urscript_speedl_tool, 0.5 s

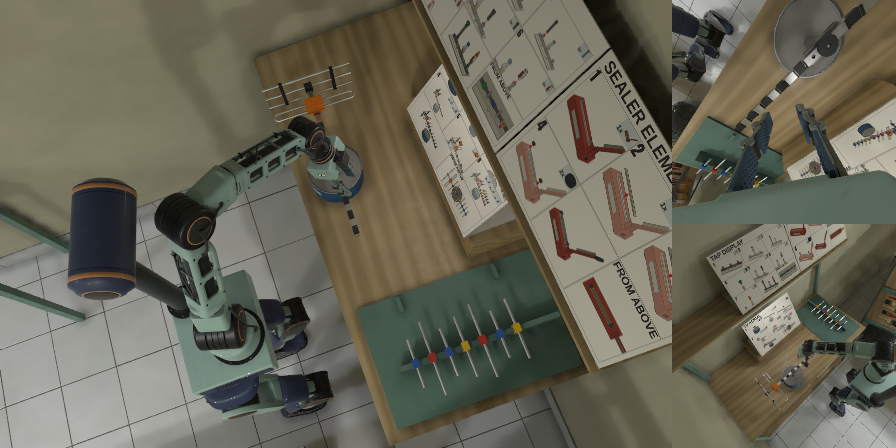R -147 1551 632, 23 97 -3, 22 -2 98, 44. Base. Camera 1782, -11 94 31, 99 11 0

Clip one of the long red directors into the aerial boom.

speedl(in_tool([-0.132, -0.183, 0.064, 0.17, 0.03, 0.58]), a=5)
rq_move(174)
set_base([0.000, 0.000, 0.000])
